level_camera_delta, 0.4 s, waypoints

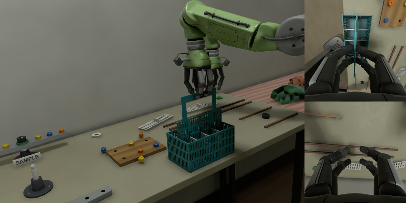R 257 332 1231, -1 100 0, -78 0 -62, 22, tips 18 -19 147, 18 19 147, -18 19 147, -18 -19 147. L 136 254 876, 2 100 -4, -53 5 85, 0, tips 18 6 146, 18 -7 146, -18 -7 145, -18 6 146. Base. Camera 488, -3 29 96, 100 9 0

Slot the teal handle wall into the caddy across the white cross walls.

R500500500500500500501t500500500i500500500m500500500r500500500 L500510501500500500500t500480488i500531481m500529482r500472482 B500500500
